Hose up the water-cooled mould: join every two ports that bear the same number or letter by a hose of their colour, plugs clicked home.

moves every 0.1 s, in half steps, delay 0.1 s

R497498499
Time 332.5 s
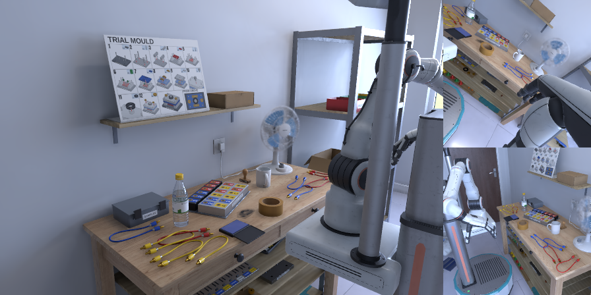C515 R695603570500600499425501566136t521485675i530648677m506649678r482650673l460647646e634504513

Ri499500500m500498500
Ri497500500m500473498r500485502l500497502
Ri494500500m501437479r501441491l502469509
Ri493500499m502424446r502417458l509424494
Rm503447440r503432425l510415454
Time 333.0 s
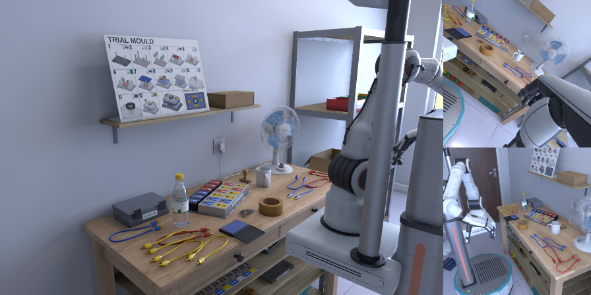C515 R695603570500600499425501566126t521485675i526648677m506615673r482624674l461637651e634504513

Rm502479459r502471436l506448436
Rr501495468l501487452
Rm500499491l500501483
Rm500500493r501500497l501500495
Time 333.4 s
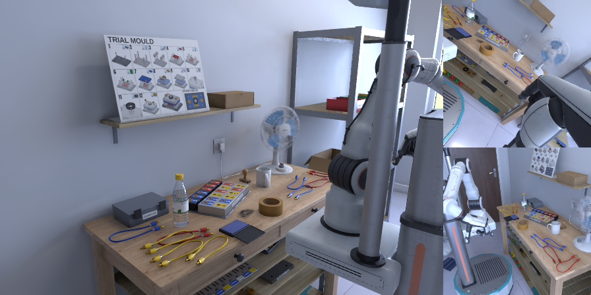C515 R695603570500600499425501566097t521484675i522643678m509562612r485557597l469554593e634504513

R498494501l501500497
R498482501l501500497e500482500
R497464499l501501498e500464500
R497450499e497454499
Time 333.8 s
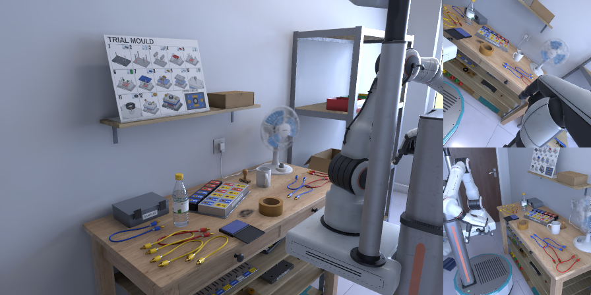C515 R695601570500600499425501566097t521484675i522643678m509562605r486557594l470554587e634503513

R497448499l500501499e497456499
R497450499l500501499e497458499
R496458500e500460500
R496462500e500460500
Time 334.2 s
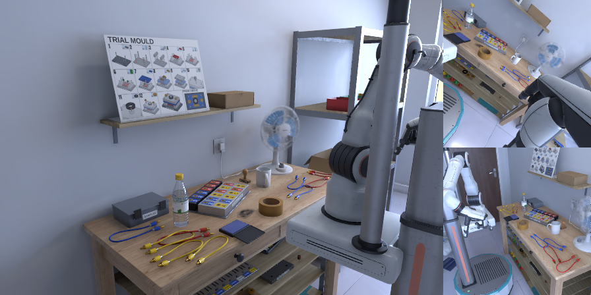C515 R695590570501600500425501566097t521484675i522643678m509562605r486557594l470555585e633493513

R498466501e503460501
R498480501e504468503
R497494499
hold
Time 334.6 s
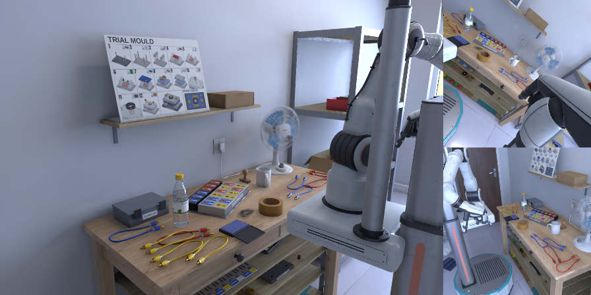C515 R695583570500600499425501566097t521484675i522643678m509562605r486557594l470556585e634484513

hold
hold
R497500506500502500500i500501500
R492508536502510499500t500506501i500496500
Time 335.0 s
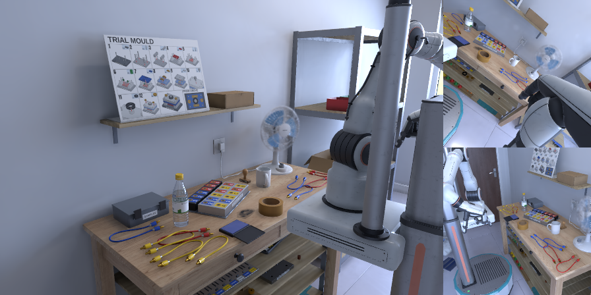C515 R695583570500600499425501566097t521484675i522643678m509562605r486557594l470556585e634484513

R488518570502518499500t500511501i500490500
R484524591502524499500t500514501i500488500
R482524599504528500500t500513500i500489500
R478520601507532501500t500513500i500488500
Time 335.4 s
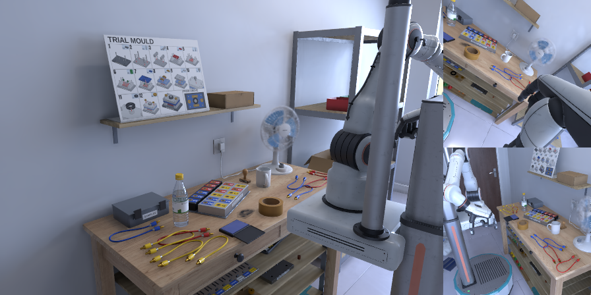C515 R694587583500600499434500575080t522496677i522633678m509562605r486557594l470556585e635485517

R477518599508534502500t500513500i500489500
R475518596509534504500t500513500i500489500
R473518592508536507500t500511500i500489494
R471514589508536507500t500509497i500488488
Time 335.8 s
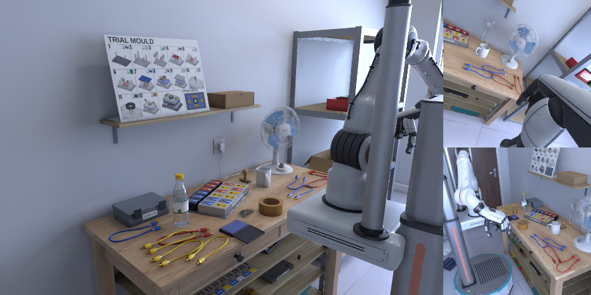C515 R690592605497600502454497589056t522512677i522618678m509562605r486557594l470556585e634486522

R473512583508536507500t500509492i501488481
R473512579509536509500t501510484i502489485
R473512572508534510500i502490491
R473510567506536511500t500503491i501490498
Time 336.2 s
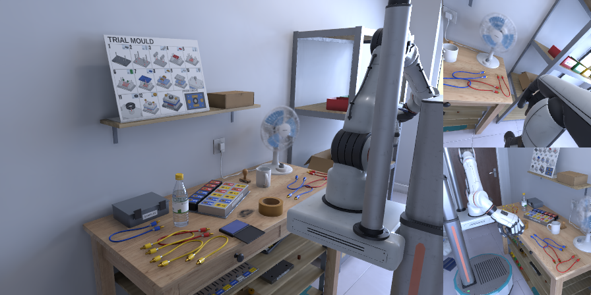C515 R684595624491599507480491598033t522526668i523601659m509562605r486557594l470556585e633487527

R474510565507536512500t501507493i501494500
R475510562507536512500t501511495i500496500
R476512556507534512500t501510497
R475512550507534512500t500500501
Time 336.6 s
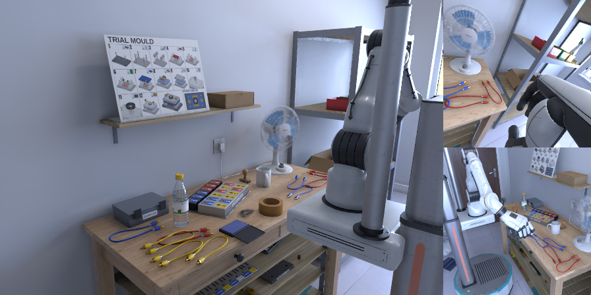C515 R679598639484598513508488599020t523535656i525592657m509562605r486557594l470556585e631488531

R476512548505534513500t500502497i501493497m500500498r499500498l500500498
R476512543505534513500t500500499i500499500m500500501r499500500l500500499
R477514540502534512500t501503499i500499500m500500501
R478514535502534512500t501503501i500503501r500500501l500500501
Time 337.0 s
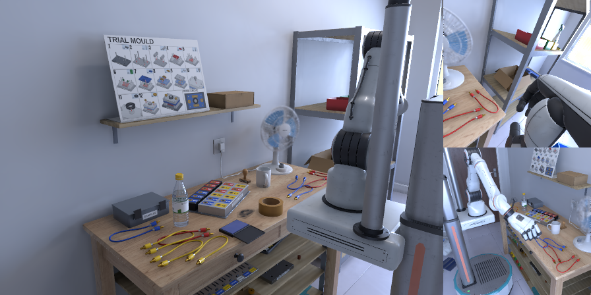C515 R674601650478595521533487593014t524540654i525588655m509561604r486557593l470556584e629489535

R477514533503536514500
R477516529503536514500i500501500
R479516528502534512500l501500500
R480518522502534512500
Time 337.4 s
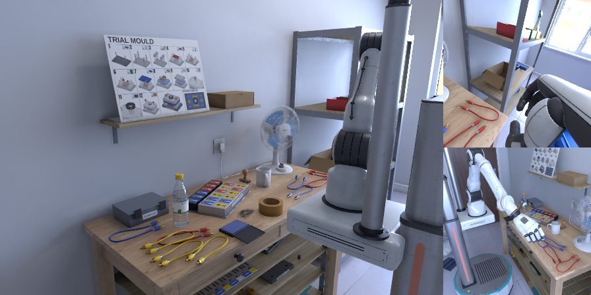C515 R669604658474592528558491581012t524542655i525591656m509561605r486557594l469556585e626490538

R482518517502532512500
R483514511501528511500
R488510507499522507500
R488510502498518505500
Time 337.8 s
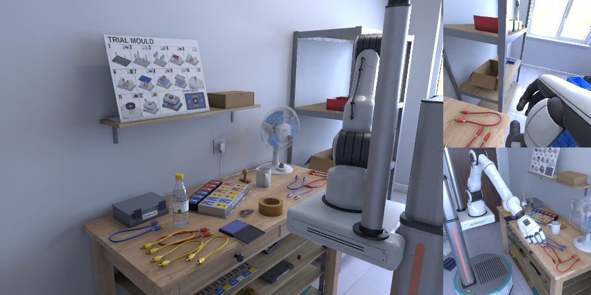C515 R665608663473589536576497565012t524542655i525591656m509561605r486557594l470556585e624491541

R489510501498514505500
R494506501499508503500
R497502499498504501500
hold
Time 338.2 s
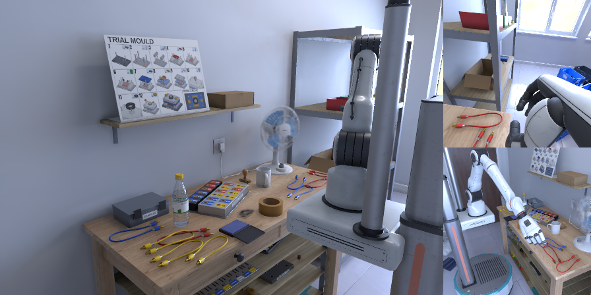C515 R664610664474588539583500556012t524542655i525591656m509561605r486557594l470556585e622491543

hold
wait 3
R499496498500500500500
hold
hold
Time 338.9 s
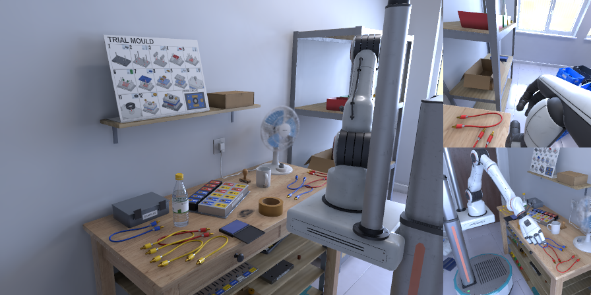C515 R664610664474588539583500556012t524542655i525591656m509561605r486557594l470556585e622491543

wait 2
R497498506500502500500
R495498516503508501500
R492500527504512503500
R488502536506518503500
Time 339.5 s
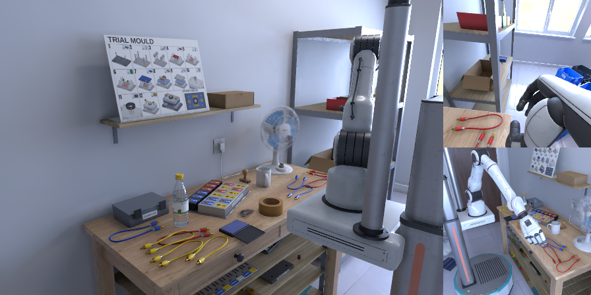C515 R663610665475588541584499554012t524543655i525591656m509561605r486557594l470556585e622492544

R483500544506522503500
R476504548506526503500
R471506548506528506500
R464514547507532508500
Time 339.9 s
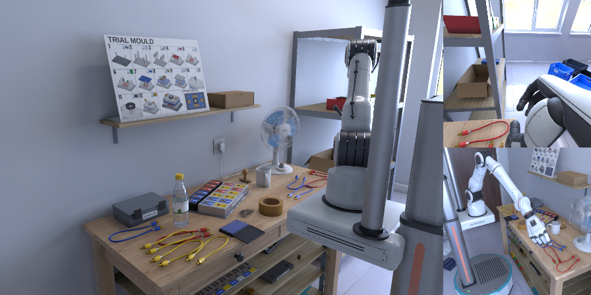C515 R660611675479585548592500540012t524543655i525591656m509561605r486557594l470556585e619495550

R455518543506534506500
R447524536504534507500
R439530529502536508500
R431536520500536509500
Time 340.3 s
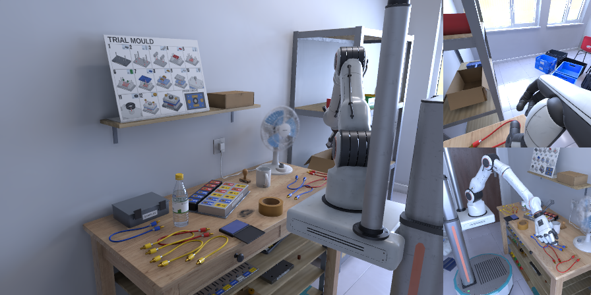C515 R652615685487582555599505516012t524543655i525591656m509561605r486557594l470556585e613501559

R425538509499534510500
R422540500496530509500
R420542492493528508500
R422540483492526507500
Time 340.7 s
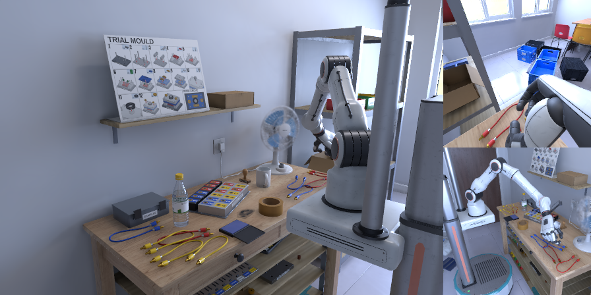C515 R637624688497582557599512489012t524543655i525591656m509561605r486557594l470556585e604509567

R428536480492522507500
R437530480494518506500
R445526480494514506500
R455520481493510504500
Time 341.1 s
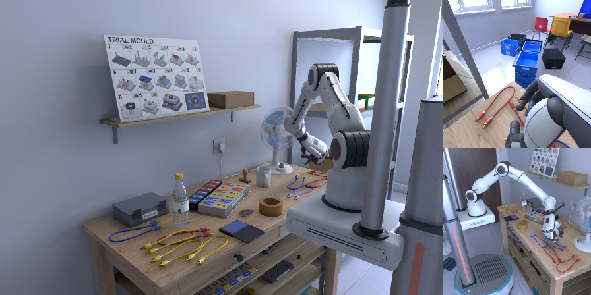C515 R621632684503585553595515471012t524543655i525591656m509561605r486557594l470556585e595515572

R470512487495506503500
R484506491
hold
R501496497500500500500
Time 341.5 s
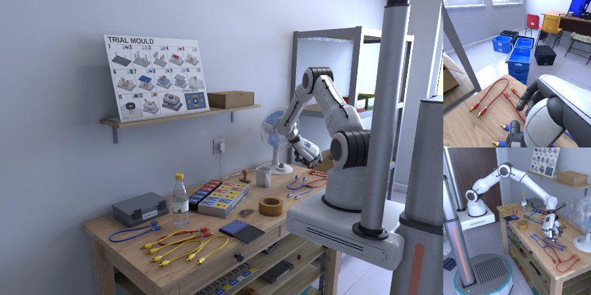C515 R613636681505587550592515465012t524543655i525591656m509561605r486557594l470556585e591518573

hold
hold
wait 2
R503498496
R504498495
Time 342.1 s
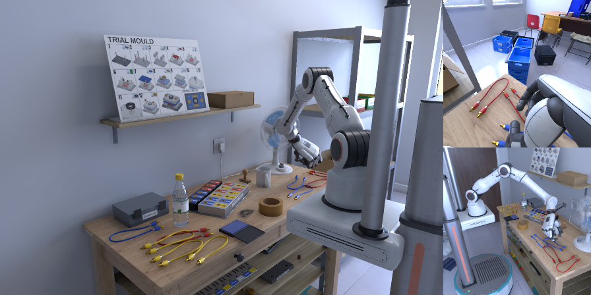C515 R614636681505587550592515465012t524543655i525591656m509561605r486557594l470556585e591518573

hold
hold
R499502498
R499524498
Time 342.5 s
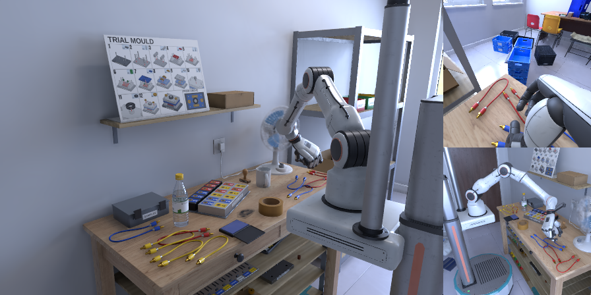C515 R614636681505587550592515465012t524543655i525591656m509561605r486557594l470556585e591518573

R498546496501500502500
R500550496
R501538497
R501522497
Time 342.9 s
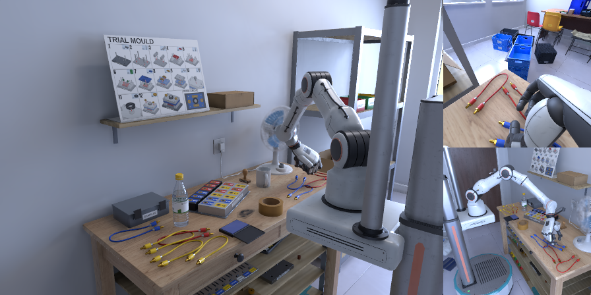C515 R614646681504587550592516465012t524543655i525591656m509561605r486557594l470556585e591522576

hold
hold
hold
R500514509498500501500
R500532521496498502500
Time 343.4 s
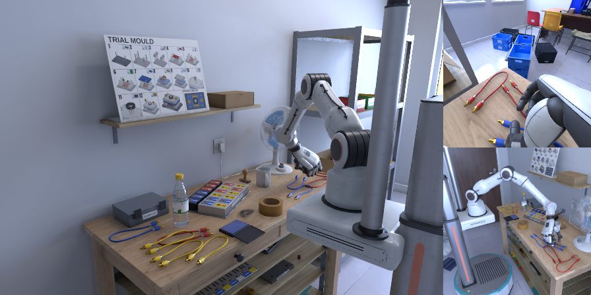C515 R614647681504587550592516465012t524543655i525591656m509561605r486557594l470556585e591524577

R501540522496498502500
R501536518498498501500
R500532512
R499526507500500500500
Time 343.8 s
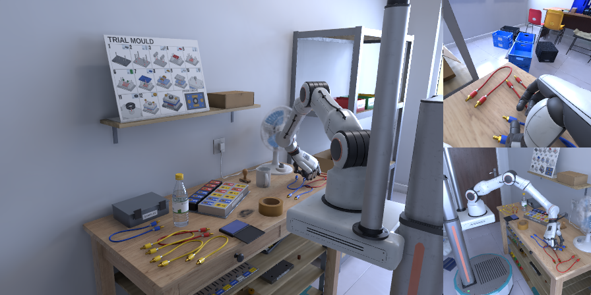C515 R614656686503588547592516465012t524543655i525591656m509561605r486557594l470556585e591533581

R499518503
R501514502
R502508499
hold
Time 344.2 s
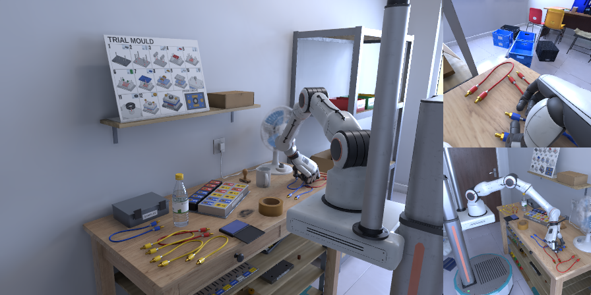C515 R614661687503588547592516465012t524543655i525591656m509561605r486557594l470556585e591538583

hold
Rt500504500i500497501
Rt500505500i500496501
Ri500495500
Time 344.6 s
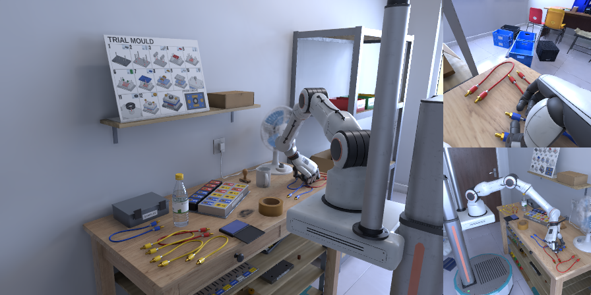C515 R614661687503588547592516465011t525543655i525590656m509561605r486557594l470556585e591538583

Rt500503500i501495500
R499498498t500502500i501495500
Rt500502500i501495500
Rt500503500i500495500
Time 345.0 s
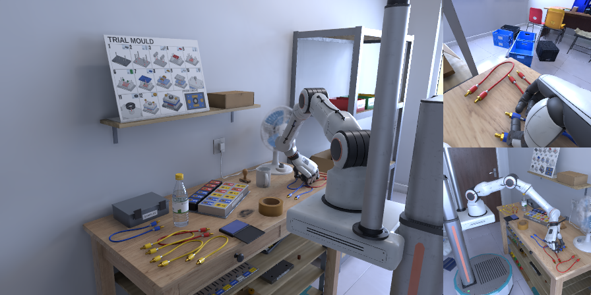C515 R614662687503588547592516465003t525548655i526584657m509561605r486557594l470556585e591538583

Rt500504500i500495500
Rt500501499i500498499
Rt500504497i500495497m500500498r500500498l500500498
Ri501495497m500500496r500501497l500500497
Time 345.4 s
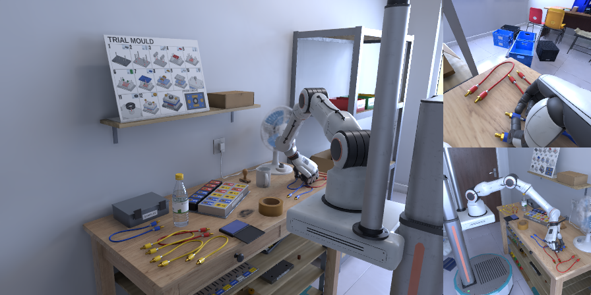C515 R614661687503588547592516465000t524550656i526581658m509561605r486557594l470556585e591538583

Rt500505498r500501496l500500497
Ri501495498m500500496r500501497l501501497
Rt501506498i501494498m500500496r500501496l501501497
Rm500500496r500500496l501501497
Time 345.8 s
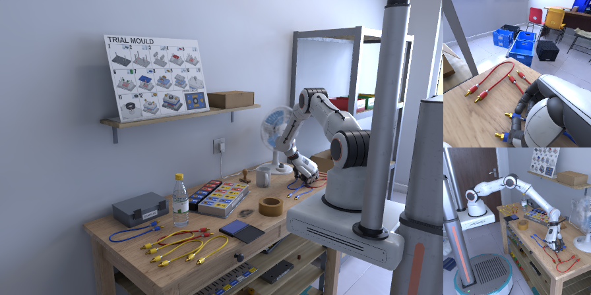C515 R614661687503588547592516465000t524550655i526580657m509562601r486558590l470556581e591538583

Ri501494497m500500496r500501496l501501497
Rm500500496r500501496l500501497
Rt501507497m500500496r500501496l500501497
R499494498m500500496r500501496l500501497
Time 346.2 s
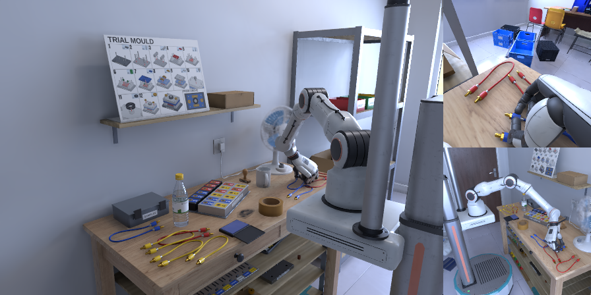C515 R614661687503588547592516465000t524550655i526579657m509562595r486559585l470558577e591538583

R499486498
R501478497m500501497r499501497l500501498
R501470497
R501470497m500502498r499502498
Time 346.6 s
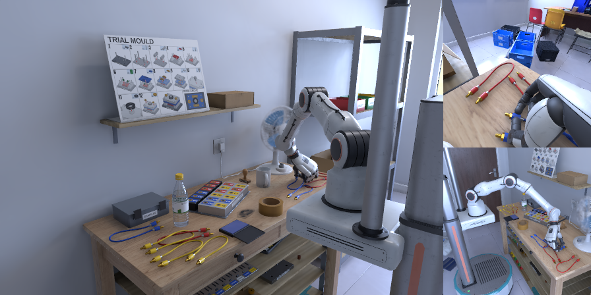C515 R614659687503588547592516465000t524550655i526579657m509562591r486560581l469559574e591537583

R501480497
hold
hold
R499498498
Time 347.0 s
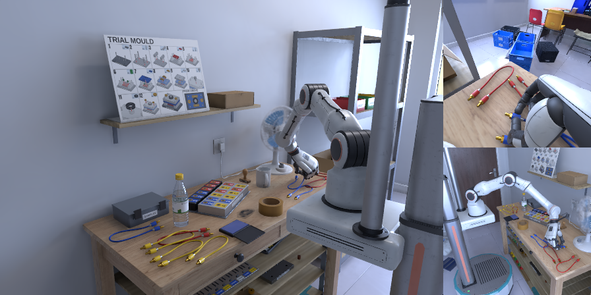C515 R614655687503588547592516465001t524550655i526579657m509564589r485561579l469559573e591534582

R499496498t501508497i501493496
R498480496504500498500t501512495i502489494m500500502r500500501l501499501
R496462493510500497500t502516493i503485492m500500501
R492448490513502495500l501500500
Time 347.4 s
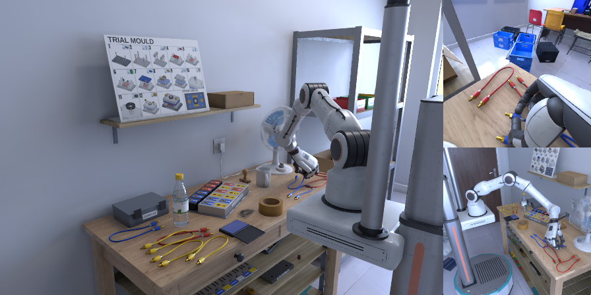C515 R614653687503587549593516466000t524550655i526579657m509564590r485561580l469559573e591533581

R489442488515504494500t502516492m500500499r500501499
R486438487517504493500t502518491i502483490
R484438484517504493500l500500499
R480438481517504493500t503519490i503482489
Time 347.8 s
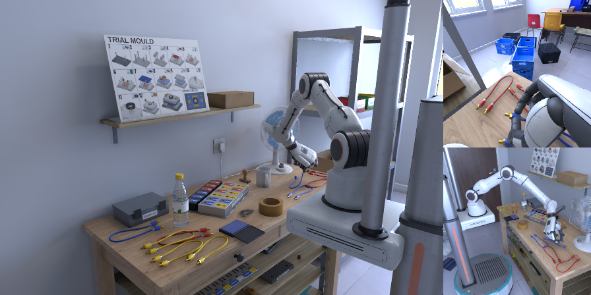C515 R611640685508580559593516466000t524550655i526579657m509564589r486561580l469559573e589523576

R480440481517504493500
R481440483517504493500t503520490m500500501r500499501l501500501
R481440483518504495500i504481488m500499502r500499502l501499502
R480440481518504495500t503521489m500499503r500499502
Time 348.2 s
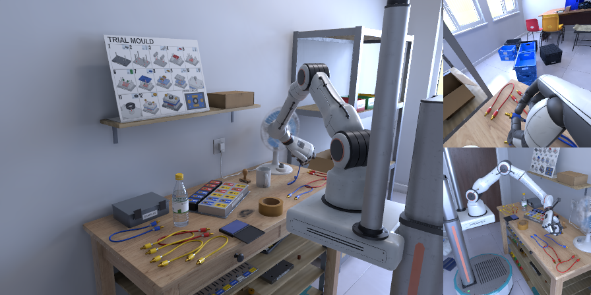C515 R607627683514571569592516465000t524550655i526579657m509564590r486561580l469559573e585514570

R480442481515504494500i504480487r500499502l501499502
R479442482515504494500t503522488
R479440482517504493500t503523488i504479487m500500501
R480440481517504493500
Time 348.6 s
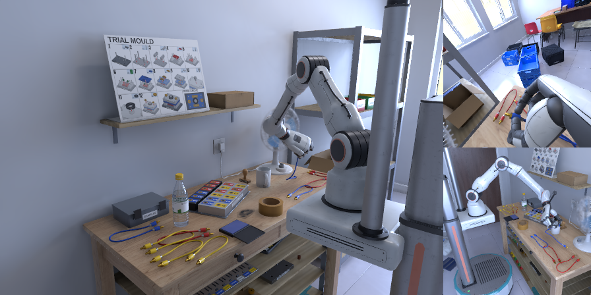C515 R603613679518561577592516465000t524550655i526579657m509563592r486560583l469558575e583508563

R481442483515504494500t503524487i504478486
R481442483510502497500
R481438483t504525486i505477485
R483438482
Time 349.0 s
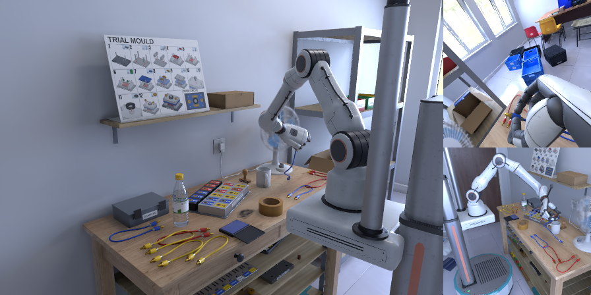C515 R598600676522553582592516465000t524551655i527579657m509563593r486560583l469558575e581502557

R482438485
R482438485t504526485i505476484m500500499r500501499l500501499
R482436485
R483438486t504527484i506475483
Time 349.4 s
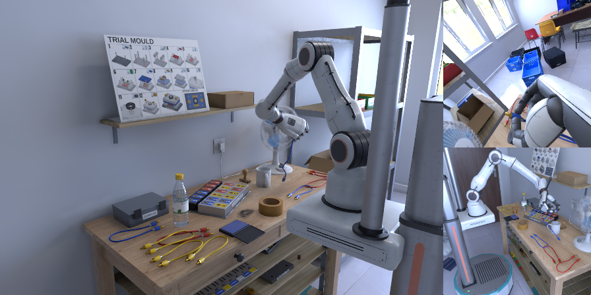C515 R594585672522553582592516465000t524551655i526579657m509563592r486560582l469559574e582495548

R484440488
R489444488t504528483i505474482m500501499r499500499l501500499
R492452490
R494470494t504529482i506473481
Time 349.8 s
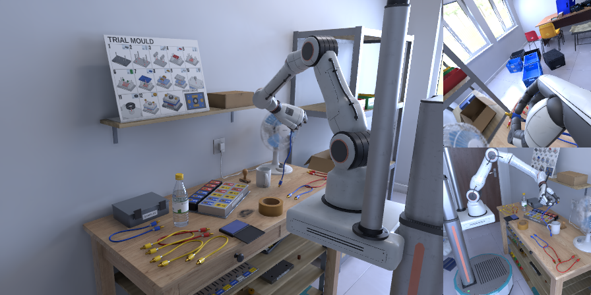C515 R591574670522553582592516465000t524551655i526579657m509563592r486560581l469559574e583492544

hold
Rt505530481i506472480m500500499r500501499
hold
Rt505531481i506471480m500500499l500501499
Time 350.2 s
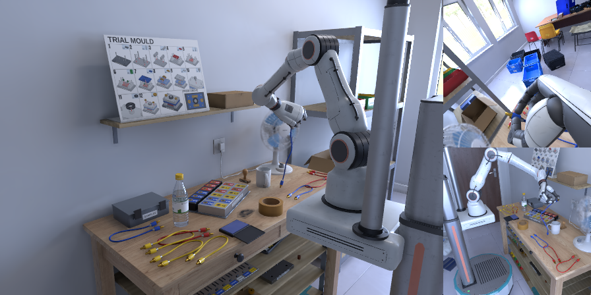C515 R591572670522553582592516465000t524551655i526579657m509564591r485561581l469559573e583491543

Rt505532480m500500499r500500499
hold
hold
hold
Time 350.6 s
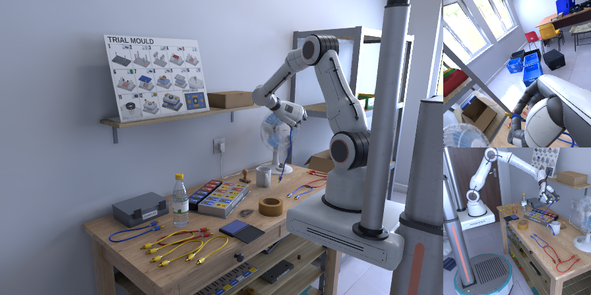C515 R591572670522553582592516465000t524551655i526579657m509564590r486561580l468560573e583491543

hold
hold
hold
hold
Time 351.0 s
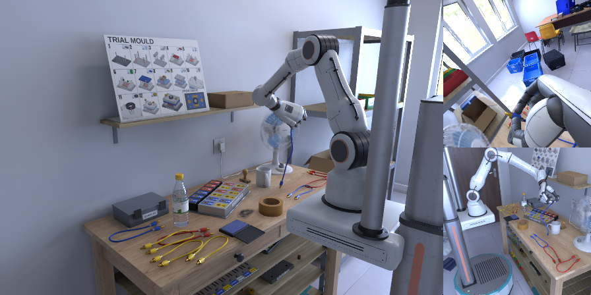C515 R591572670522553582592516465000t524551655i526579657m509564590r486561580l468560573e583491543

hold
hold
hold
hold
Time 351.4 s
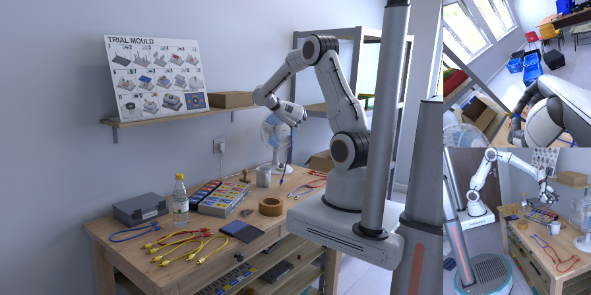C515 R591572670522553582592516465000t524551655i526579657m509564590r486561580l468560573e583491543

hold
hold
hold
hold
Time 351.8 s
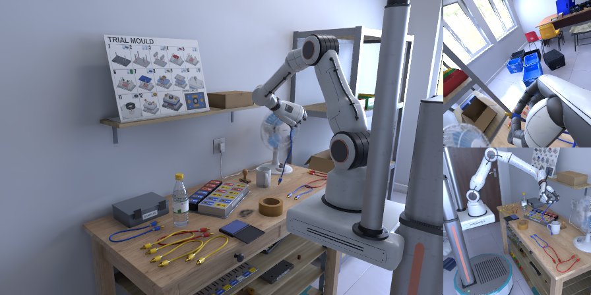C515 R591572670522553582592516465000t524551655i526579657m509564590r486561580l468560573e583491543

hold
hold
hold
hold
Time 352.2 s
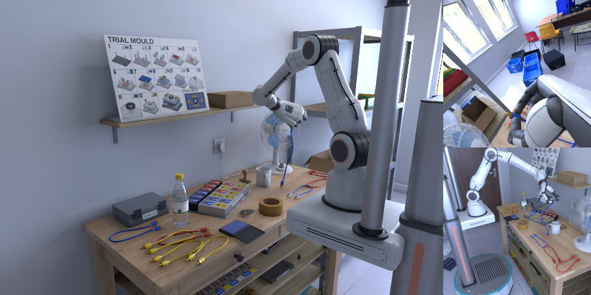C515 R591572670522553582592516465000t524551655i526579657m509564590r486561580l468560573e583491543

hold
hold
hold
hold
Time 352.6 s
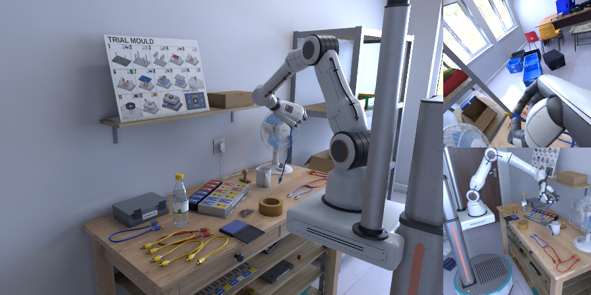C515 R591572670522553582592516465000t524551655i526579657m509564590r486561580l468560573e583491543

hold
hold
hold
hold
